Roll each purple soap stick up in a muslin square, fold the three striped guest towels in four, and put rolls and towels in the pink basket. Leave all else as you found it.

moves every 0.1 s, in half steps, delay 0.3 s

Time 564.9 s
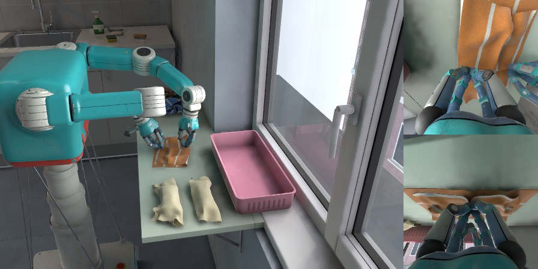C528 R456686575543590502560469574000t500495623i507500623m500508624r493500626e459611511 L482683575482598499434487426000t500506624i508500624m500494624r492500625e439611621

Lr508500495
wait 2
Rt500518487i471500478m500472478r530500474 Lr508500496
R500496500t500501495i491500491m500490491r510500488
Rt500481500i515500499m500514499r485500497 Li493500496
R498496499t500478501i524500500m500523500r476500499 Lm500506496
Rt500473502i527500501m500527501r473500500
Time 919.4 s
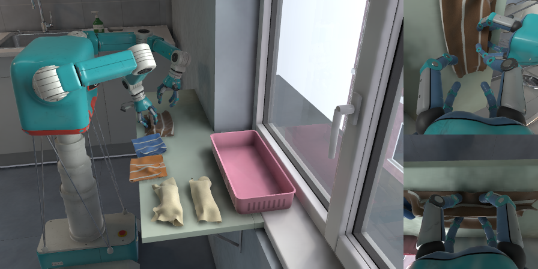C528 R438688635530595505556478580043t500472623i528500623m500529623r472500623e443596576 L457667650463593495446474420064t500539623i538500623m500462623r462500623e427610706

R495500497t500504501i496500501m500495500r505500500
R494500499t500504501m500495500r505500500
Rt500504500i496500500m500495500r504500500
R496500500t500505500i495500500m500495500r505500500
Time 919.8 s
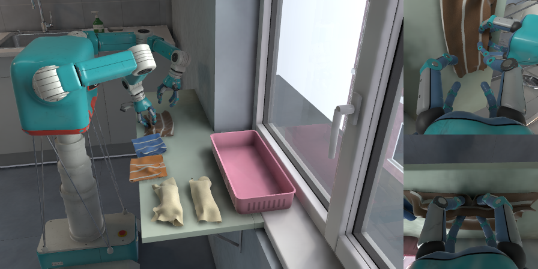C528 R438688635529596504556479580033t500477623i523500623m500524623r478500623e443596576 L457667650463593495446474420064t500539623i538500623m500462623r462500623e427610706

R494502499501500503500t500505500m500495500r505500500
Rt500504500i496500500m500495500r505500500
R496500500t500504501i496500501m500495500r505500500
R494500499t500504501i496500501m500494500r505500500
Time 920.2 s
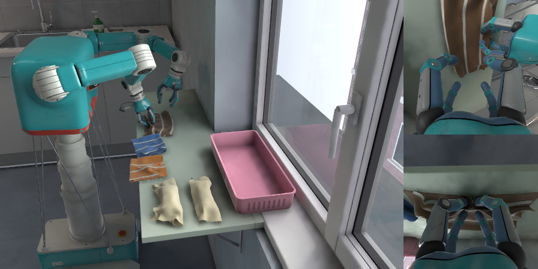C528 R437688635529596504556479580020t500484623i517500623m500518623r484500623e443597576 L457667650463593495446474420064t500539623i538500623m500462623r462500623e427610706

Rt500504501i496500501m500494500r506500500
R496500498t500505500i495500500m500494500r506500500
R496502498499500502500t500506499i494500499m500493499r507500499
R494502499t500507499i493500499m500493499r508500499
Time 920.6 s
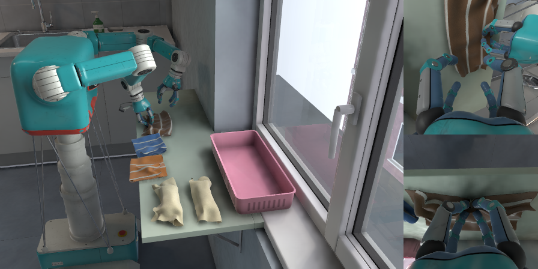C528 R436688635528596505556480580010t500490623i513500623m500513624r488500624e443597576 L457667650463593495446474420064t500539623i538500623m500462623r462500623e427610706

Rt500502499i492500499m500491500r504500498
Rt500502498m500491500
Rt500506497m500493496r508500496
Rt500517491i480500487m500479485r522500487
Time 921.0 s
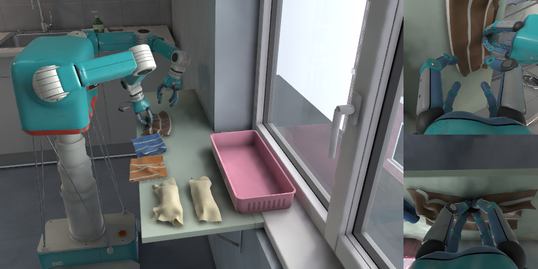C528 R435688634528596504557480580006t500491625i511500625m500510625r489500626e443597576 L457667650463593495446474420064t500539623i538500623m500462623r462500623e427610706

Rt500527483i467500474m500467471r534500475
Rt500532475i461500462m500460460r540500463
Rt500532476i461500463m500461462r539500464
R498500499m500462463
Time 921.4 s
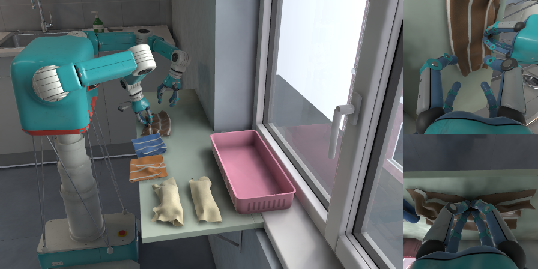C528 R435688634528596504557480580004t500491625i510500625m500508625r492500624e443597576 L457667650463593495446474420064t500539623i538500623m500462623r462500623e427610706

R498494499m500463464r537500465
R498486499
R498478499
R498474499
R498472499
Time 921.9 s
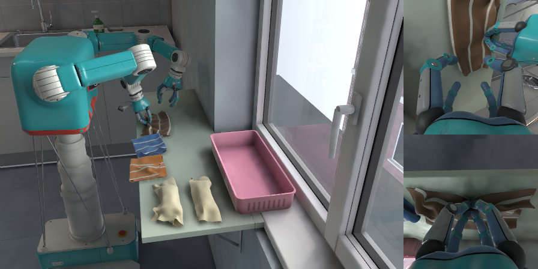C528 R435687634528596504557480580001t500491625i509500625m500506624r494500623e443596576 L457667650463593495446474420064t500539623i538500623m500462623r462500623e427610706

R498476499
R497484501
R497490501
R500494500
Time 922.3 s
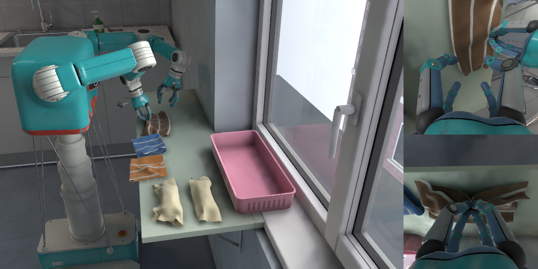C528 R435682634527596504557480580001t500491625i509500625m500506624r494500623e444593574 L457667650463593495446474420064t500539623i538500623m500462623r462500623e427610706

hold
hold
hold
hold
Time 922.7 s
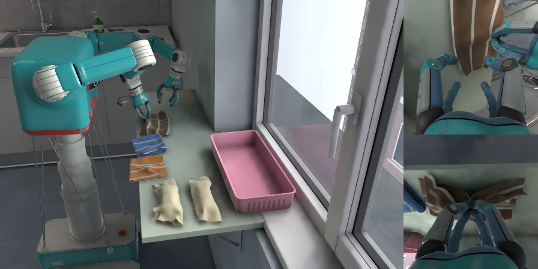C528 R435681634527596504557480580001t500491625i509500625m500506624r494500623e444592574 L457667650463593495446474420064t500539623i538500623m500462623r462500623e427610706

hold
hold
hold
hold
Ri462500464
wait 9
R498498499501500498500 L496502491t500499500i499500500r501500500
R498498499500500496500 L493508483e502500492
R498498499501500494500 L489516477
R497498501502500492500 L487520473
R496498500502500492500 L487522471
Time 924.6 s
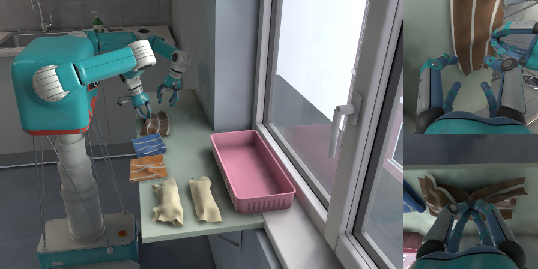C528 R435681634528596505556480580001t500491625i509500625m500506624r494500623e443592575 L456668649463593495446474420063t500538623i538500623m500462623r462500623e428610705

R498496499500500491500 L488522470
R498496499500500491500 L487522471
R498498499502500492500 L487524473
R498500499501500494500 L492526480
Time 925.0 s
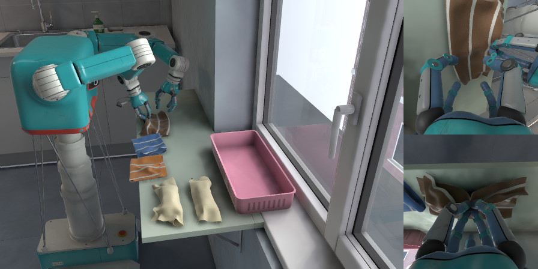C528 R435681634533594505555476580001t500491625i509500625m500506624r494500623e443591576 L455672644463593495446474420063t500538623i538500623m500462623r462500623e429612702

L496530487
L496534494
R500500500 L496536498
L498528499
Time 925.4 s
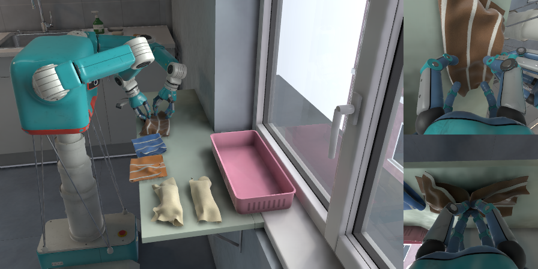C528 R435681634538592506554473580001t500491625i509500625m500505624r494500623e441591578 L452678638463593495446474420063t500538623i538500623m500462623r462500623e429615698

R497500501e504510496 L500518500
Re504512497 L497508501
Lm500500501
Li502500501m500499501
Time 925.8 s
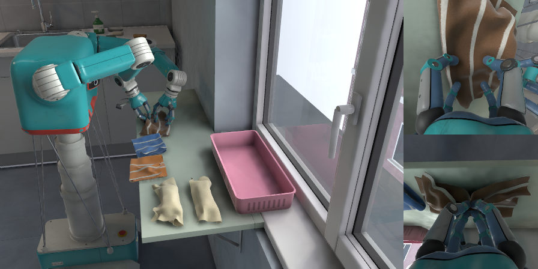C528 R435682634539592505554473580001t500491625i509500625m500505624r494500623e442592578 L452686637463593495446474420062t500538623i537500623m500462623r462500623e429620696

L497502501
Li503500501
Lm500498501
hold
Li504500501
hold
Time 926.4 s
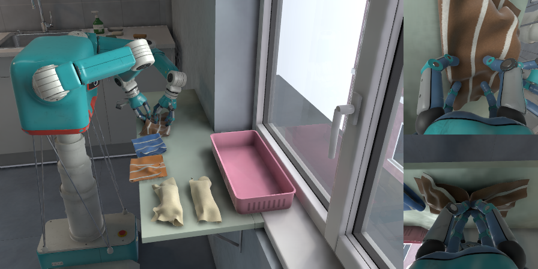C528 R435682634539592505554473580001t500491625i509500625m500505624r494500623e442592577 L452687637464593495446474420061t500538623i536500623m500463623r462500623e429620696

Lm500497501
Lt500495500i496500501m500504501r505500500
L499504502
L501504503t500494500i495500500m500505500
Lt500494500i495500500m500505500r505500500
L500504500t500494500i495500500m500505500r505500500
L502502501500500500500t500494500i496500500m500504500
Lt500494499i496500500m500504500r505500500
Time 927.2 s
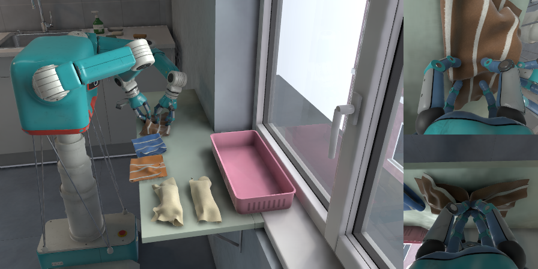C528 R435682634539592505554473580001t500491625i509500625m500505624r494500623e442592577 L453687638464593495446474420049t500531623i531500623m500469623r467500623e429620696

L500502500t500494499i496500500m500504500r505500500
L502502501500500500500t500495500
Lt500496500i497500501m500503501r505500500
L500500500t500496500i497500501m500503501r505500500
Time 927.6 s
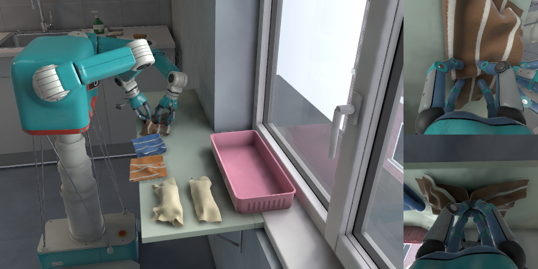C528 R435682634539592505554473580001t500491625i509500625m500505624r494500623e442592577 L454687638464593495446475420036t500524623i525500622m500475622r473500623e429621696

L502500501t500495500i497500501m500503501r505500500
L502500501501500498500i496500500m500504500r505500500
L502502501t500496500i496500500m500504500r505500500
Lt500495500i496500500m500504500r505500500
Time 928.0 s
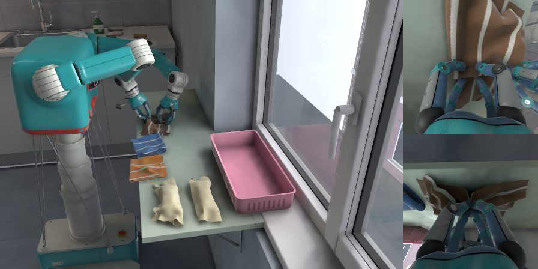C528 R435682634539592505554473580001t500491625i509500625m500505624r494500623e442592577 L454688638464593495446475420026t500519623i521500623m500479623r478500623e429621696

L500500500i496500501m500503501r505500500
L502500501t500495500i496500501m500504501r506500500
L502502501t500494499i496500500m500504500r506500499
L502502501t500494499i495500500m500505500r506500499
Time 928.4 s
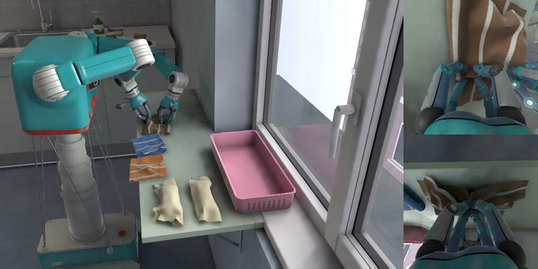C528 R435682634539592505554473580001t500491625i509500625m500505624r494500623e442592577 L455688638465594495445475420019t500516624i516500623m500483623r482500624e429621695

L502502501t500494500i495500500m500505500r506500500
L502502501501500498500t500495500i495500500r505500500
Lt500495500i495500500m500505500r505500500
L501502503t500494499i494500500m500506500r507500499
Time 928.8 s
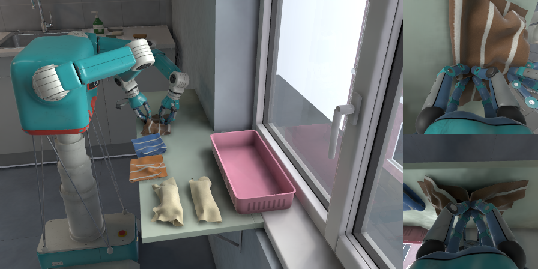C528 R435682634539592506554473580001t500491625i509500625m500505624r494500623e442592577 L456688638465594495445475420009t500510623i512500623m500487623r487500623e430621695

L503504504t500498499i498500499r508500499
Lt500496498i496500498m500504498r505500498
Lt500485492i481500489m500518489r520500488
Lt500475484i468500477m500530477r532500475
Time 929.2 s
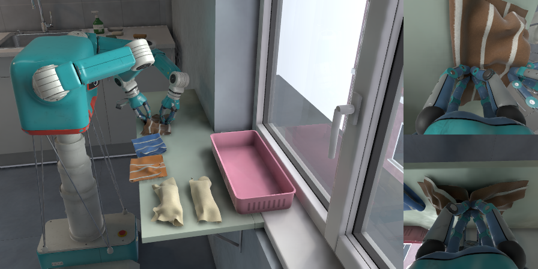C528 R435682634539592506554473580001t500491625i509500625m500505624r494500623e442592577 L456688638466594495445476420006t500508625i510500625m500489625r489500626e430621695

Lt500469476i461500465m500538466r540500463
Lr539500464
Li463500466
hold
Lm500536467
hold
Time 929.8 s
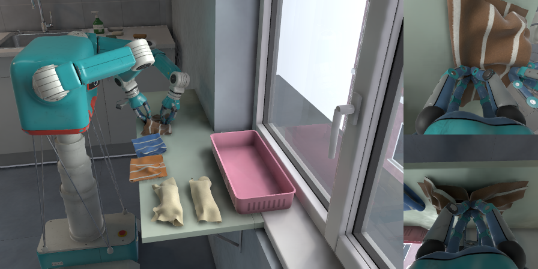C528 R435682634539592506554473580001t500491625i509500625m500505624r494500623e442592577 L457688638466594495445476420003t500507624i508500623m500491623r491500624e430621695

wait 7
R498494499 L499498502501500498500
R498492499501498503500 L499492502
R498488499500498504500 L499482502500498496500
R497486501500500504500 L500474500
R499486502498500504500 L500472500500500496500
R500486500497498505500 L500472500502500496500
R498486499499498506500 L500472500502500496500
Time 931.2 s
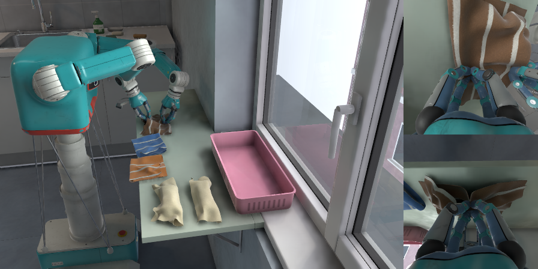C528 R435680634536593506554474580001t500491625i509500625m500505624r494500623e443591576 L457686638468594495445477419003t500507624i508500623m500491623r491500624e430619696

R498486499499500506500 L498472499500498496500
R498486499499500506500 L498472499500498496500
R498486499500500504500 L500472500
R498490499500498504500 L500478500501500498500
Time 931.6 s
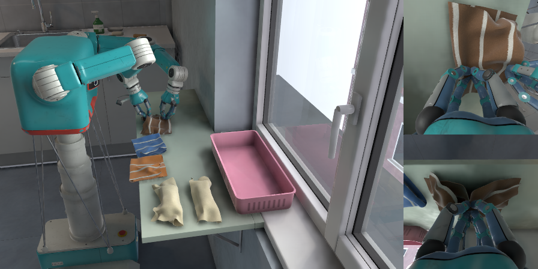C528 R435678634533594506554477581001t500491625i509500625m500505624r494500623e443590574 L457680638470595496445479419003t500507624i508500623m500491623r491500624e430615698

R497492501 L500484500
R497496501499500502500 L500490500501500498500
hold
hold
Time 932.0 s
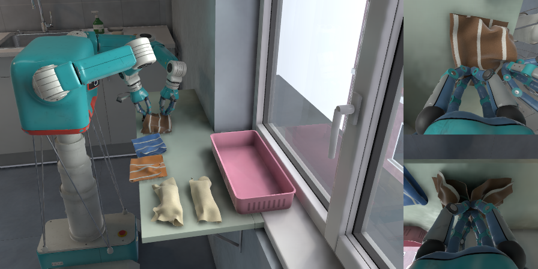C528 R435676634529595505554479581001t500491625i509500625m500505624r494500623e444589573 L457676638472596496445480419003t500507624i508500623m500491623r491500624e430613698

R496498500
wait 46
R496488498 L498488499
R496478498499498502500 L498476499499498497500
R498468499498496504500 L499466502499496497500
